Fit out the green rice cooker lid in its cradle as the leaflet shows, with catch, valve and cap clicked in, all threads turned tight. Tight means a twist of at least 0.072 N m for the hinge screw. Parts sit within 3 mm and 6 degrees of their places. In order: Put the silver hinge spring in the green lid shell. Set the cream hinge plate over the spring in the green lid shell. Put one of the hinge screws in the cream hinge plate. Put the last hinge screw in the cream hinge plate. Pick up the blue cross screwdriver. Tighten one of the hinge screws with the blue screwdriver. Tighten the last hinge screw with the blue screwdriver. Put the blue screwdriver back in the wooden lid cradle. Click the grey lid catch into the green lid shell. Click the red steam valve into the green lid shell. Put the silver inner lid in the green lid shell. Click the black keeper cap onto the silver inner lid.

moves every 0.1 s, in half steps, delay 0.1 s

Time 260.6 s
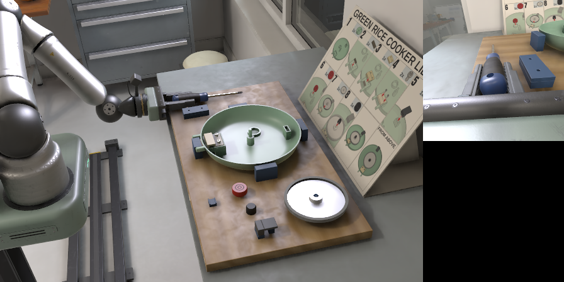C536 R474683549598507521521500402032e357614553

R519432502495500529500
R523416503491498537500
R530410501486496540500
R536412500480492541500
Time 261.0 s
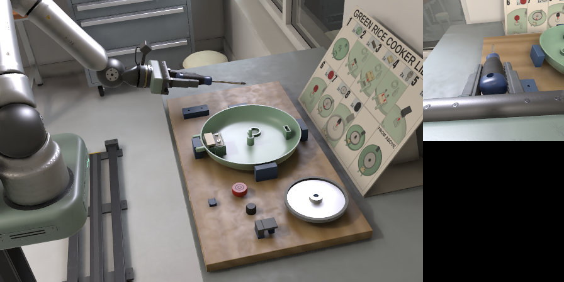C536 R479666550593532520522499402032e363584537

R538414497472486542500
R538418487462478541500
R535426472456470542500
R532434457455464541500
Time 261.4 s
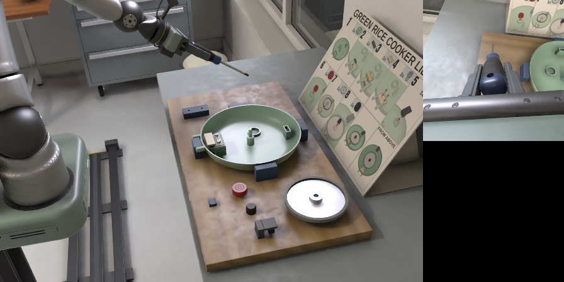C536 R487647548574564519537484409032e370564514

R528448443454458538500
R521460432457454538500
R514470424461448536500
R506476418464444533500
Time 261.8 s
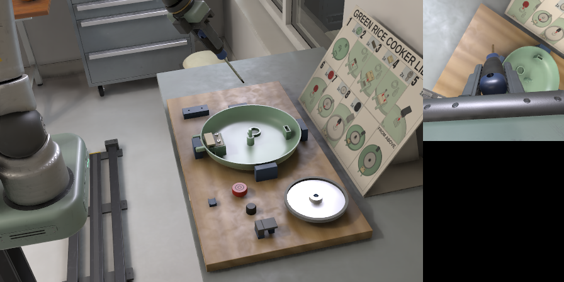C536 R493636535545588513571473435032e385555498

R499482415468442531500
R494488414472438529500
R500494410477434525500
R503496410480432522500e535506510
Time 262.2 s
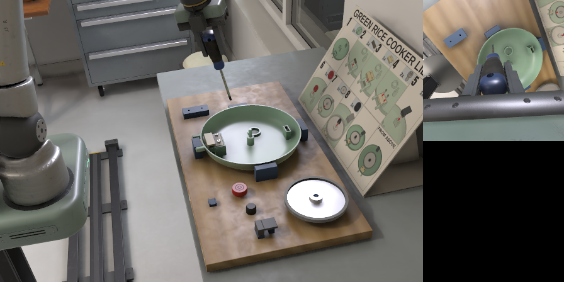C536 R493633515519598506597482482032e396553489

R503500416485430519500
R501506424488428516500
R498514432491428511500
R496518443495426509500
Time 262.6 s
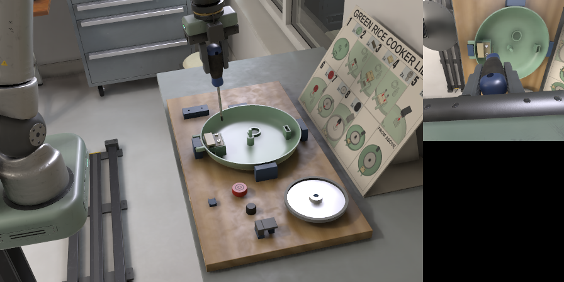C536 R494633497503600501593496536032e403554489

R495520458496426505500
R494520472499428502500
R494512488500440500500
R500504497501458498500e498500499
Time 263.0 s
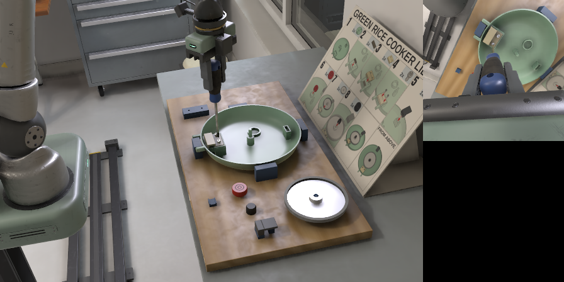C536 R493638488500600500561500580032e406554485

R500500500500478500500
hold
R500500500
R500500500500500500500
hold
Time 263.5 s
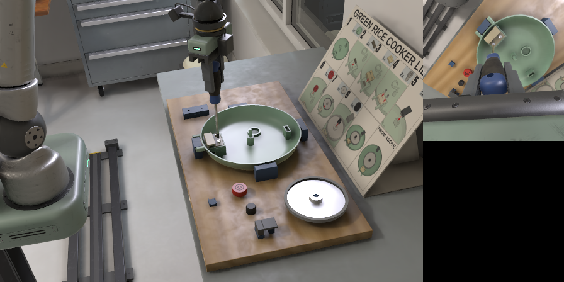C536 R493638488500600500548500587032e406554485

R500502500
R500510500501500498500
R500516500501508498500
R500510500501548498500
R500504500500590500500
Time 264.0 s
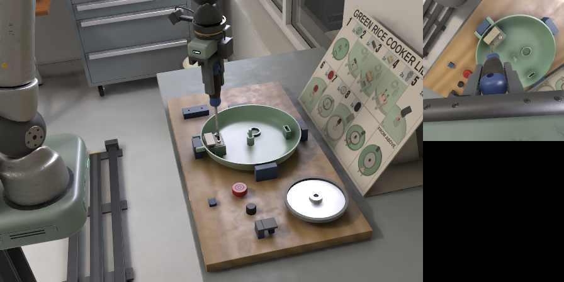C536 R493640488501600501550499586033e406554485

R502504501500606500500e500506523
R502504501500610500500
R500504503500612500500e498508532
R500504500500612500500
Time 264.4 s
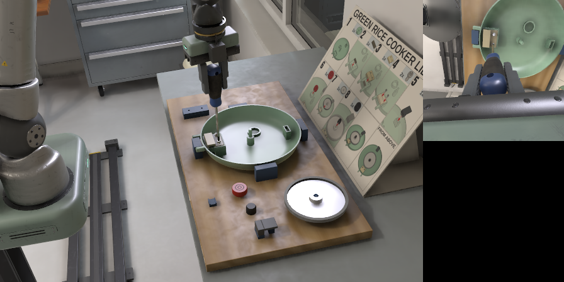C536 R493640488501600500596499528032e406555489

R500504500498612499500e499512543
R500502500500612500500
R502502501498612499500e502520555
R502502501498612499500
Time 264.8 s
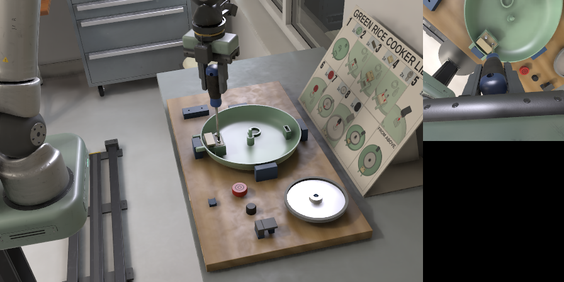C536 R492640488500600500584499446032e406557498

R500502500498612499500e506532566
R501502498498610499500
R501502498498610499500e514542570
R501502498498612499500
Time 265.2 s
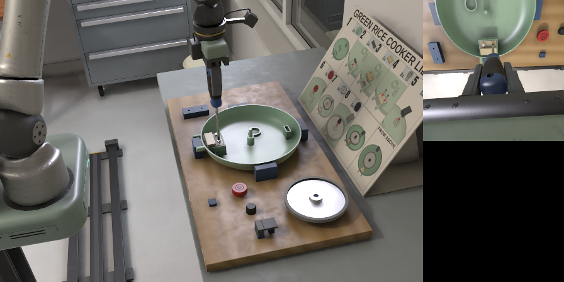C536 R492640488500600500514500401032e407564511

R500502500497612500500
R500502500497610500500e521554563
R501502498497610500500
R500502500497610500500e524558553
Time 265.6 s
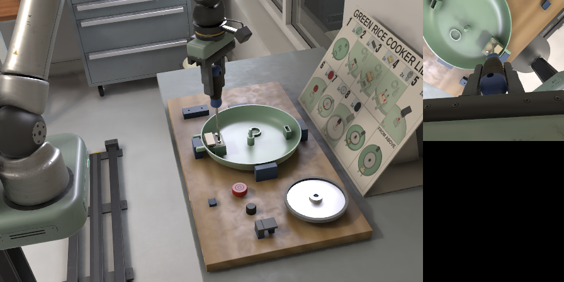C536 R492640488499600500434500425032e410574525

R500502500498610499500
R500502500498610499500e528558542
R501502498499612502500
R501502498499604502500
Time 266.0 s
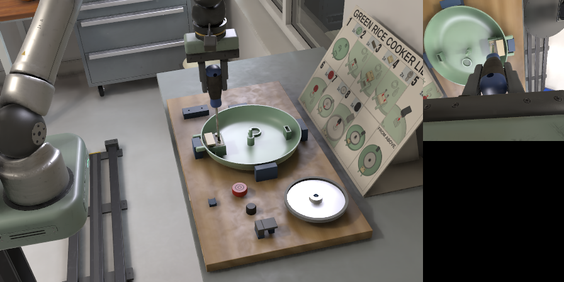C536 R492640489499600501400499500032e416586535

R498496499498562499500
R498492499498512499500
R500492500499456502500e492482491
R501496498499410502500e483462476
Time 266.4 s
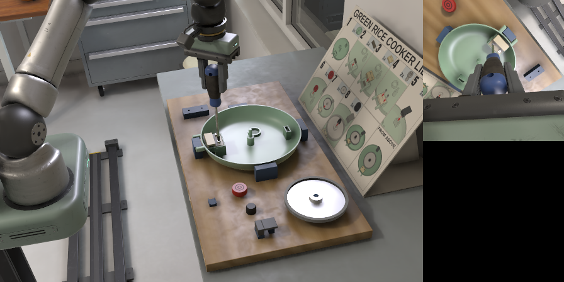C536 R492639488499600501411499546032e418592539

R500500500500392500500
R500500500501390498500e473446463
R500498500500390500500
R498498499500390500500
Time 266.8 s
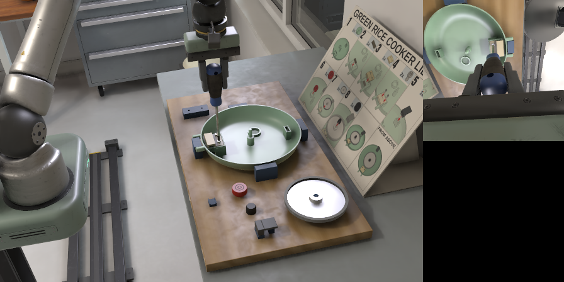C536 R493639488499600500404499472032e414582532

R500500500500390500500e479450450
R500500500500390500500
R500498500500390500500e482456442
R498498499500390500500
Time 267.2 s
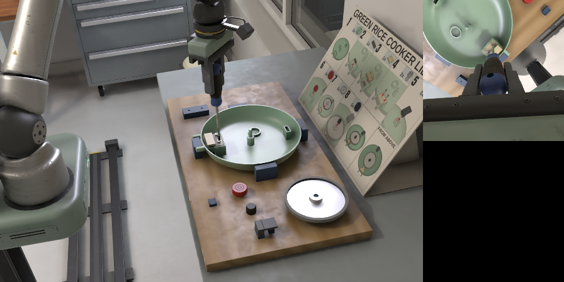C536 R493639488500600499459499409032e409570521

R502500501500390500500e487460439
R500500500500390500500
R500500500500390500500e491468437
R500498500500390500500
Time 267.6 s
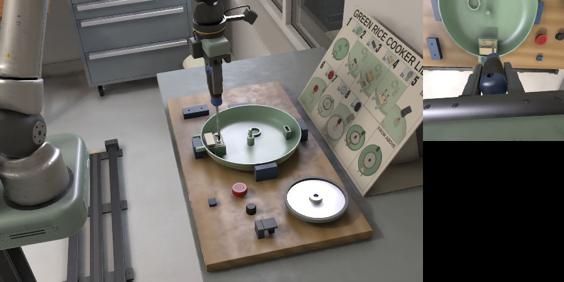C536 R493639488500600499541499409032e406561506

R500498500500390500500e497480446
R500498500500390500500
R502500501500390500500
R500500500500390500500e499490466
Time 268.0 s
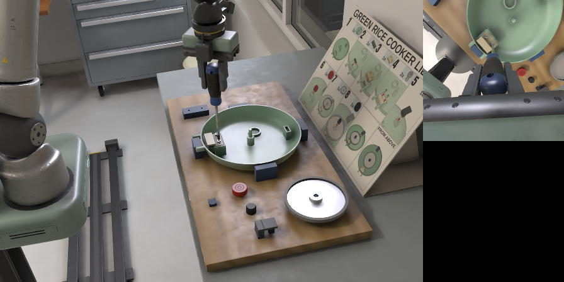C536 R493639488501600499596499472032e405556494

R500500500501390498500
R499500502500390500500
R500500500500390500500e502498481
R500500500500398500500
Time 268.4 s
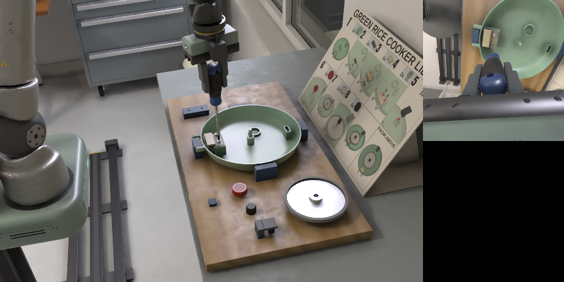C536 R493639488501600500584499554032e405554487

R500498500500436500500
hold
hold
R500500500500500500500
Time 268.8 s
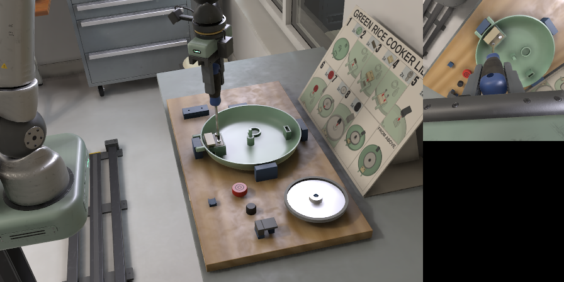C536 R493639488501600501548499588032e406554485

hold
R500502500
R500506500
R500508500500508500500
R500506500500548500500
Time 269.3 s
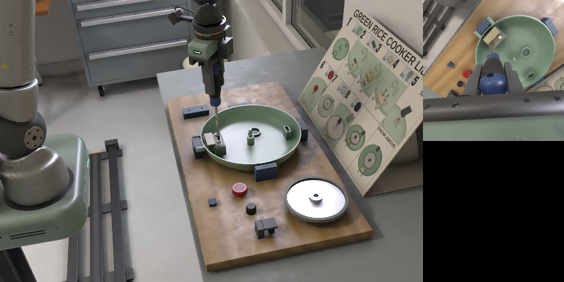C536 R493640488501600501548499588032e406554485

R500504500500590500500e498502519
R500502500500608500500
R500502500500610500500e497506526
R500502500500610500500
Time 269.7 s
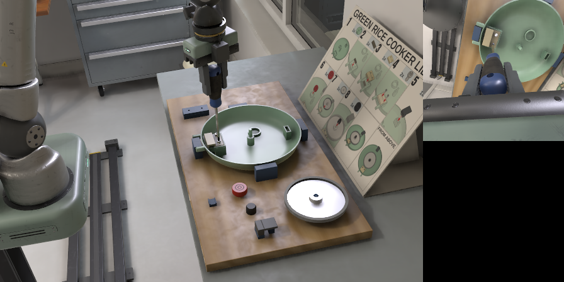C536 R493640488501600500588499547032e406555488

R502502501498612499500e499510537
R500502500498612499500
R500504500500612500500e500516548
R501504498500612500500
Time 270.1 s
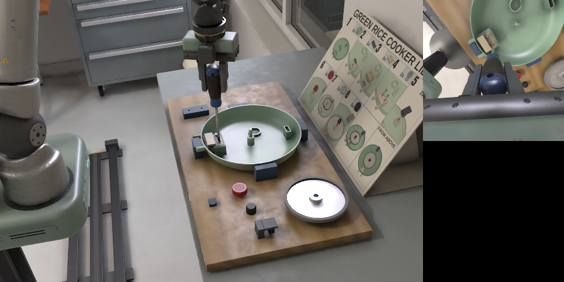C536 R493640488501600499594499465032e405557495

R502502501498612499500e504526562
R500504500498610499500
R500504500498610499500e509536569
R501502498497610500500
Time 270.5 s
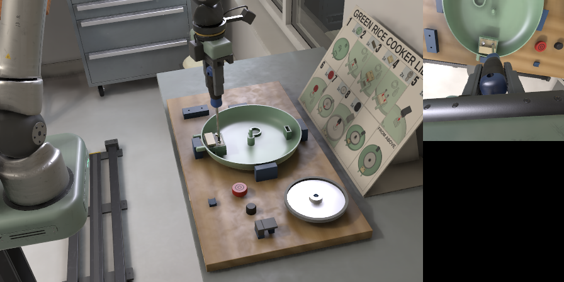C536 R492640488500600500534499406032e406562508

R502502501497610500500e516548569
R500502500497612500500
R501502498497612500500e520552562
R500502497498610499500
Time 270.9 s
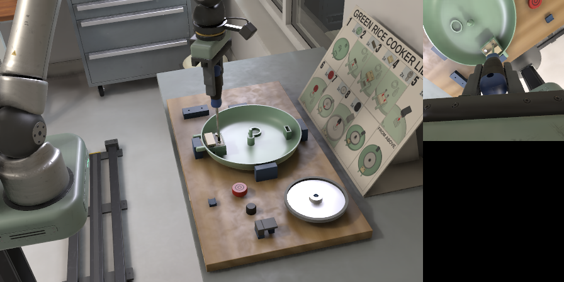C536 R493640489499600500451499413032e409571522

R501502498498610499500e523556551
R500502500499610502500
R500502500499610502500e528558542
R498502499498610499500
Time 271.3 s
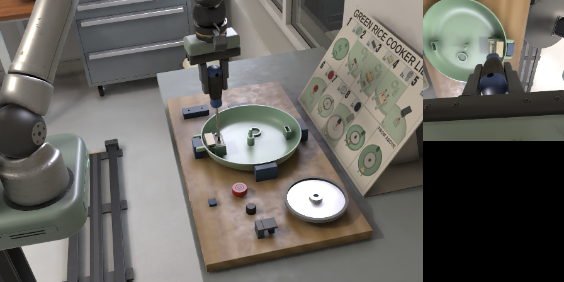C536 R493640489499600500402499479032e415583533

R500502500497604500500
R501496498499564502500
R501492498500512500500
R498492499498454499500e489482491
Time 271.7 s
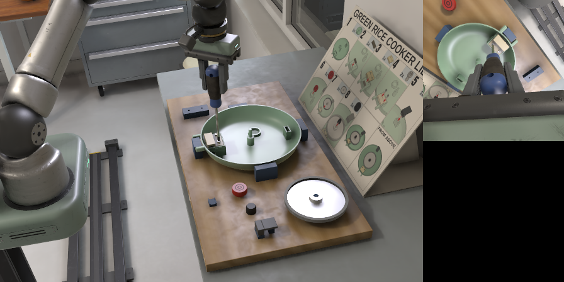C536 R493640489499600501412498547032e419592539

R500496500500410500500e481462479
R500500500500394500500
R498500499500390500500
R499500502500390500500e474448459
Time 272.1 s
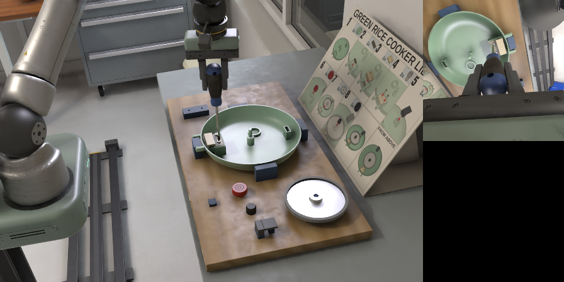C536 R493639488499600500400499493032e415585534

R501498498500390500500
R500498500500390500500e479450450
R500498500500390500500
R500500500500390500500e481454444
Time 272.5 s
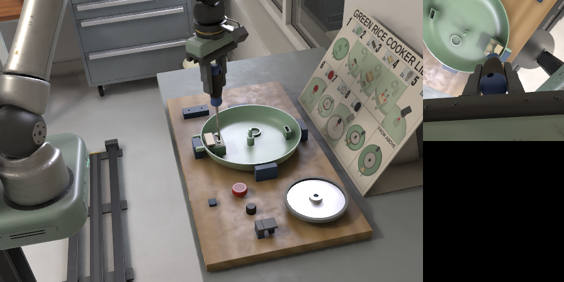C536 R493639488499600499440499420032e410573524

R500500500500390500500
R500500500500390500500e486460438
R500498500500390500500
R500498500500390500500e491468437
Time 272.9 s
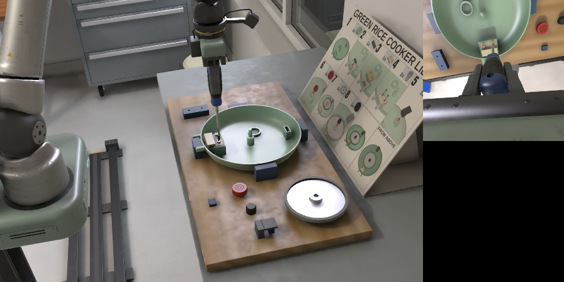C536 R493639488500600499521499402032e406563510

R500500500500390500500
R500500500500390500500e497480446
R500498500500390500500
R500500500501390498500e498488458
